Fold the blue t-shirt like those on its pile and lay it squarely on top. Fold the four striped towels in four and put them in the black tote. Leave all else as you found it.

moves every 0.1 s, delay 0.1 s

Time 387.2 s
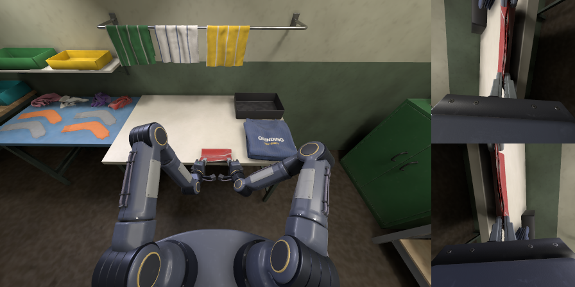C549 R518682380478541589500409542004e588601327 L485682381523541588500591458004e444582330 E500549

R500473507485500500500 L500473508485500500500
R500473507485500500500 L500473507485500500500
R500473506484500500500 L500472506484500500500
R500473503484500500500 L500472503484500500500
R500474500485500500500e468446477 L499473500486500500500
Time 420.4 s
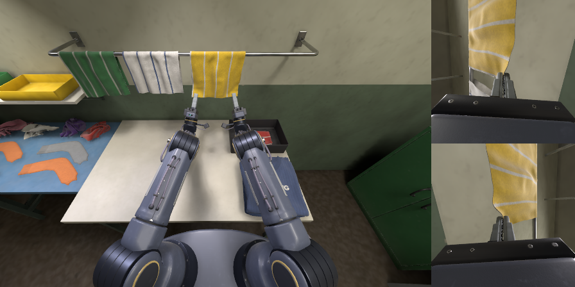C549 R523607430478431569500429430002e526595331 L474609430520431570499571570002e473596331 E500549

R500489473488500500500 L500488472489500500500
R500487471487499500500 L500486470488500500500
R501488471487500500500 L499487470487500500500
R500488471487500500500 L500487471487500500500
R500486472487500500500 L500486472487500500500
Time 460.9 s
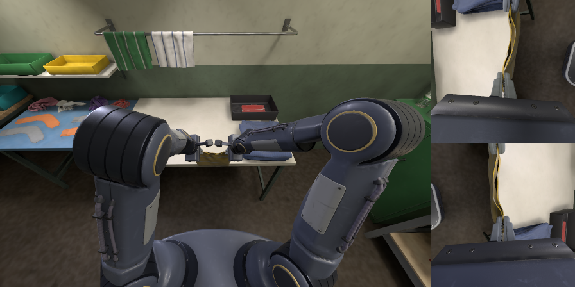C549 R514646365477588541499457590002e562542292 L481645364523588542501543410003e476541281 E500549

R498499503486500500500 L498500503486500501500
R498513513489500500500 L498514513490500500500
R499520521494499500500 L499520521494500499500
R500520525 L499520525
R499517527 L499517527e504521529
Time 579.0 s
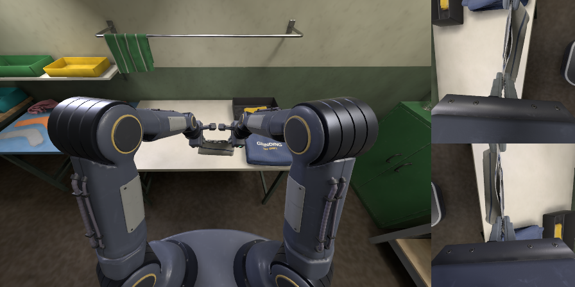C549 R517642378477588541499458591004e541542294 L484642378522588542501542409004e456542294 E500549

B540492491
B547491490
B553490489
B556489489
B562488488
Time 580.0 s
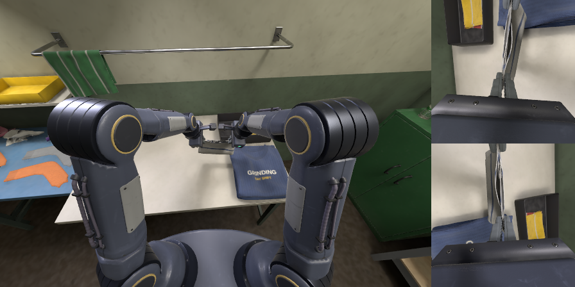C549 R517642377477588541499458591004e541542292 L484642377522588541501542409004e456542293 E500549

B564487487
B561488488
B556489489
L500499498 B551490489
B545491491
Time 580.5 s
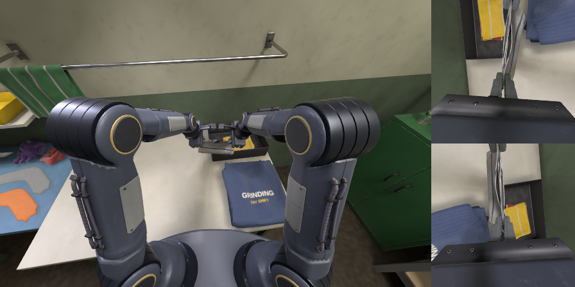C549 R517642377477588541499458591004e541542292 L484642377522588541501542409004e455542292 E500549

B537493493
B529495494
B522496495
B515497497
hold
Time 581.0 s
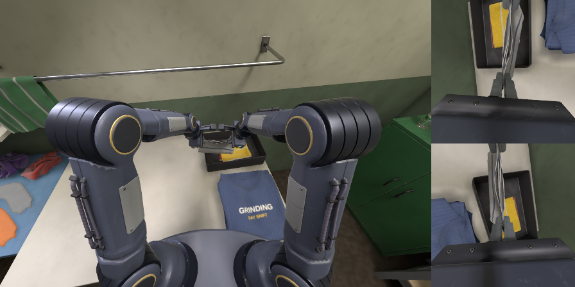C549 R517642377477588541499458591004e541542292 L484642377522588541501542409004e455542292 E500549

hold
hold
R500499499
hold
hold
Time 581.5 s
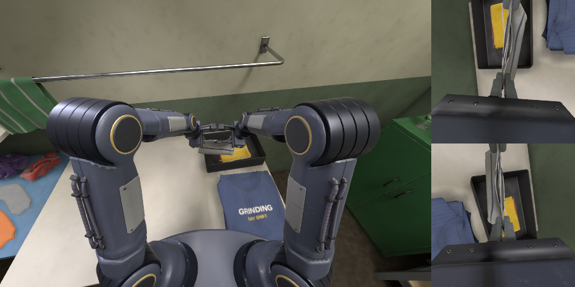C549 R517642377477588541499458591004e541542292 L484642377522588541501542409004e455542293 E500549

hold
hold
hold
hold
R506499503500499500500 L506499502500499500500
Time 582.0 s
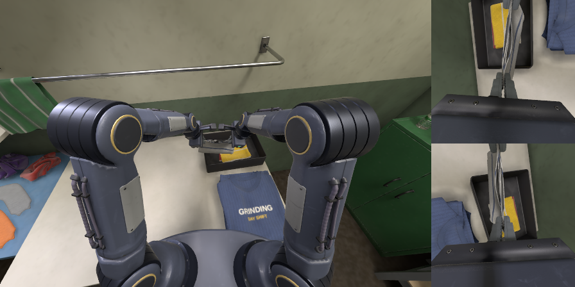C549 R517642377477588541499458591004e541542292 L484642377522588541501542409004e455542293 E500549

R512499508501498500500 L512499505501498500500
R518500513502498500500 L518500508502497500500
R521500516502497500500 L522500511502497500500
R522500518502496501500 L524500512502497500500
R522501519502496501500 L522500514503496500500
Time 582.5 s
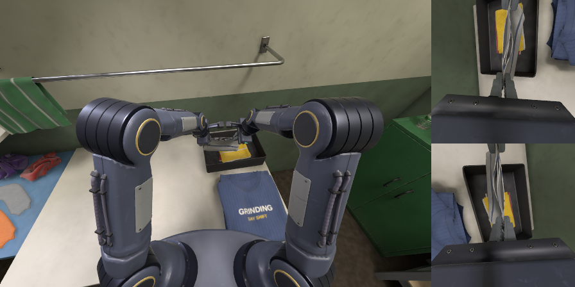C549 R527642385474587542494456589004e549544298 L494642383520587545505544411004e465545295 E500549

R521501520503497500500 L520501515503496500500
R519501521503497500500 L520501516502496500500
R517502522503496500500 L518502518502496500500
R516503523503495500500 L517503519503495501500
R514504524503496501500 L514504521504496501500
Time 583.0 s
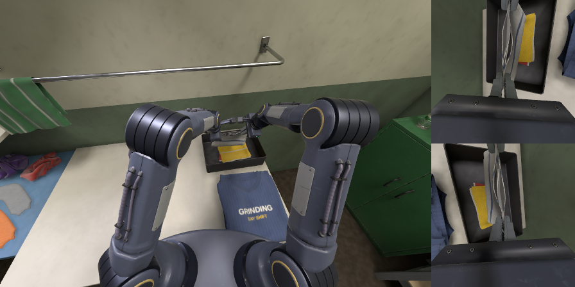C549 R537644397471585544487451586004e557551306 L504644392515585550512548413004e478552299 E500549

R511504525503498501500e505517519 L511504522504497500500
R508506527504499500500e501518520 L508506524503498500500
R505508526504499500500 L506508525503499500500
R504510525503500501500 L504510525503500500500
R504511525503500501500 L504511525503501500500
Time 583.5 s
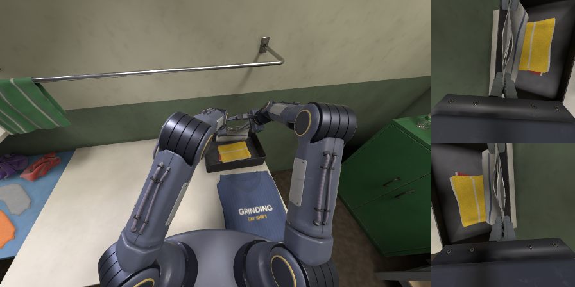C549 R541649412469582547486447583004e559561316 L509649406513583555515553417004e484562307 E500549

R503513524503500500500 L503513524504500500500
R503516522504501500500 L502516523504500500500
R502520517 L501519518503500501500
R501523512503500500500 L500523512502500501500e507524513
R500526502500500500500 L500526503500500500500e505520510
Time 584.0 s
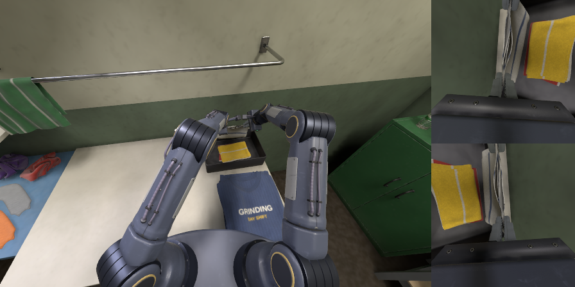C549 R543659423468580551486442581004e561572324 L511659417512580559514557419004e487574315 E500549

R501526493497500500500 L501527494497500499500e501515509
R501527487494500499500 L501527488494500498500e499512508
R502526485492500498500 L501526484493500498500e498510508
R502524481491500498500 L502524480491500498500
R503522477490500498500 L503523477490500498500
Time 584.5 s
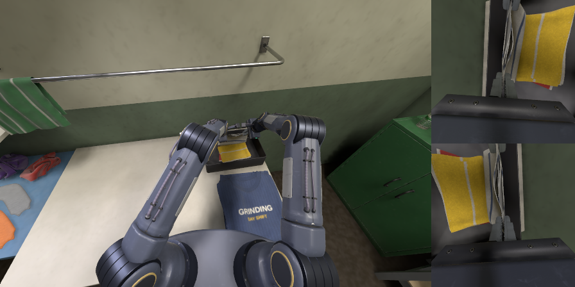C549 R544673417470586542485452587004e560578328 L512673411514586550515548413004e487579318 E500549

R504521474489500498500 L503521475489500498500
R503520474489500498500 L503520474489500498500
R503516477490500498500e491506504 L503516477490500498500
R502513480491499498500 L503513480491500499500
R502509484493500498500 L502509484493500499500
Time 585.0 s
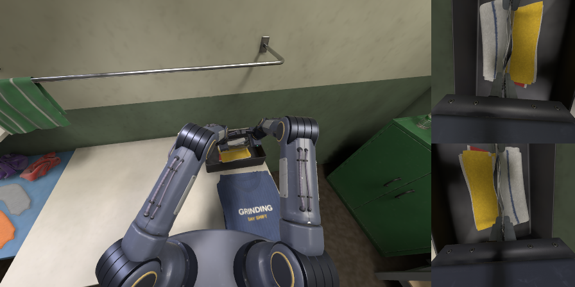C549 R546683405473593525484470594004e557579329 L514683399517593533516530406004e485580320 E500549

R502506488495500499500 L501506488495500499500
R500503493 L500502493
hold
hold
hold
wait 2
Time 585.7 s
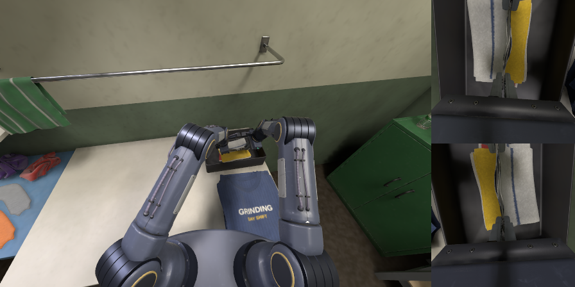C549 R547685402473594521483474595004e556580329 L514685396517594529517526405004e485580320 E500549

L498499500
hold
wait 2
R500500496 L500500496
R500500493 L501501493
R500500492 L501501492
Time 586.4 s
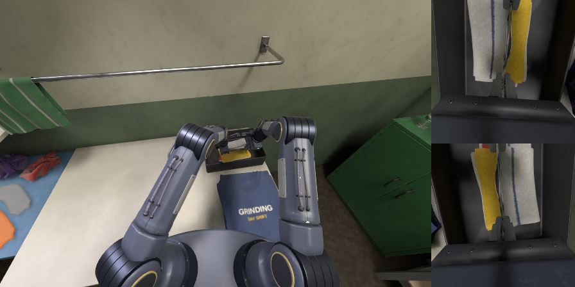C549 R547686401473594521484474595004e557579329 L514685395517594529517526405004e485580320 E500549

R500501492 L501501492
R501501493 L501501492499501499500
R501501493 L501502493
L500501496
hold
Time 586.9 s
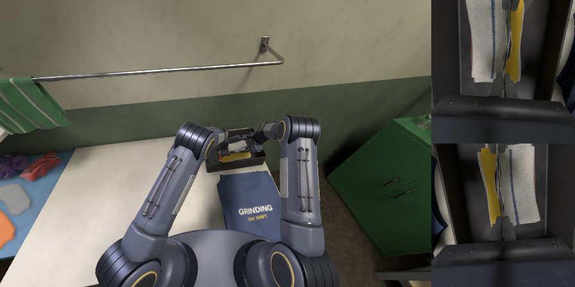C549 R547686398473594521484474595004e558577328 L515687392518594528516525405004e485579320 E500549

hold
L499499499
R499499499500501500526 L499499499500500500526
hold
hold
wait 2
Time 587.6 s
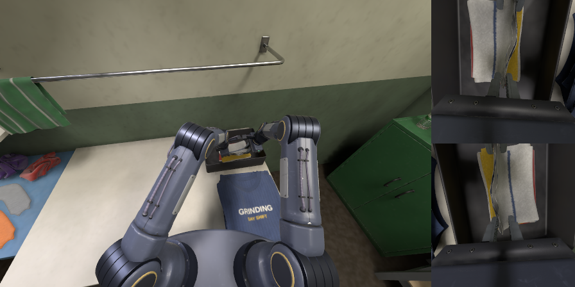C549 R547686398473594521484474595030e557577328 L515687392518594528516525405026e485579320 E500549

hold
hold
hold
R500498498500499500510 L499498498501500500509
R500493497 L499493497
R500487495501500500520 L500486495501499500520
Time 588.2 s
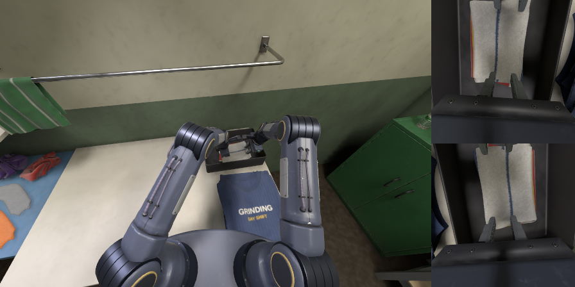C549 R548686398473594521484474595030e558577327 L515686392518594529516526405030e485578319 E500549

R500480493502500500500 L500480493503499501500
R501475493504499500500 L500475493505500501500
R501472493506499500500 L500472493506500501500
R499473494506500501500 L500473494506500501500
R498472495507500501500e505479484 L500473495507500501500
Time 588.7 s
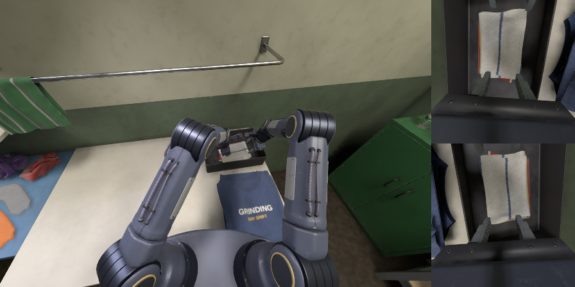C549 R548674395473592527483467593050e561566320 L515674389517592536516533407050e486567311 E500549

R498473494508500501500e506480483 L498473495508500502500
R495473493509500502500e508480481 L494473493509500502500
R490474492509500502500e508482481 L490474492509500502500
R485475492509500501500 L485476492509500501500
R484479492508500501500 L484479492508500501500
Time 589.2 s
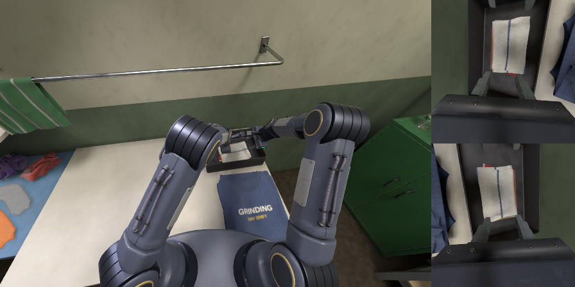C549 R545661392470586541484453587050e564555309 L513660386514586550515548413050e487557300 E500549

R484482493507500501500 L484482493507500501500
R486486494505500501500 L486486494505500501500
R488489495504500501500 L488490495504500501500
R491492497503500501500 L492493496503500501500
R496496498 L495496498
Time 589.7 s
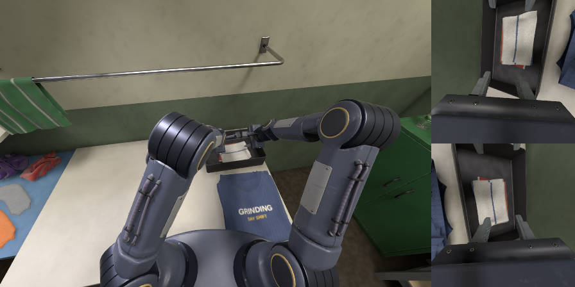C549 R538653389469581550485443581050e566550304 L506653383513580559514557419050e484551293 E500549

hold
L499499499
hold
R499499498
hold
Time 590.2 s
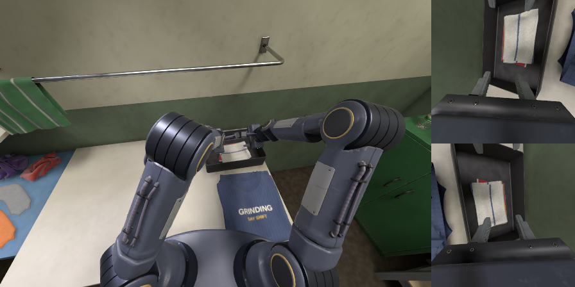C549 R538652389469580551486443581050e566550303 L505652383513580559514558419050e484551293 E500549

B500501500
B498506501
B496513502
B494519503
B492525504
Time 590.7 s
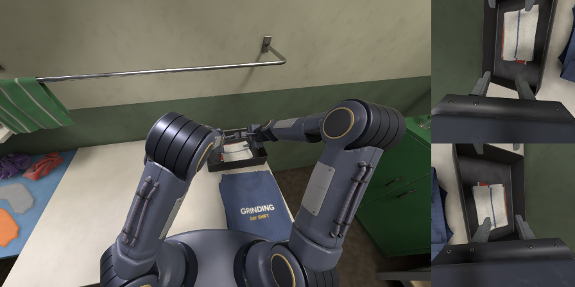C549 R537652389468580551486443581050e566550303 L504652383512580559514558419050e484551293 E500549

B490531504
B488537505
B487542506
B485548508
B483553508
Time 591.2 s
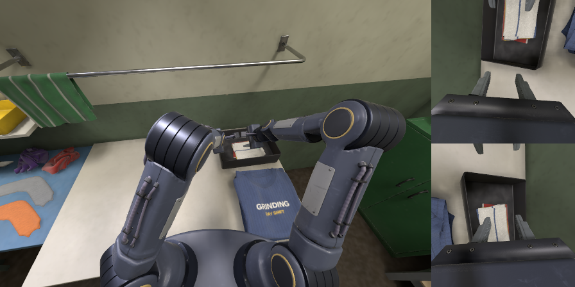C549 R537653389468580551486443581050e565550303 L504652383512580559514557419050e483551293 E500549

B482556508
B480561509
B480562510
B479565510
B478567510
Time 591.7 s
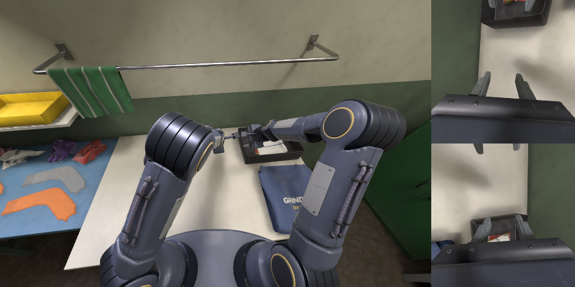C549 R537652389469580551486443581050e566550303 L505652383513580559514558419050e484551293 E500549

B477568510
B478568510
B478570511
B478568510
B478567510
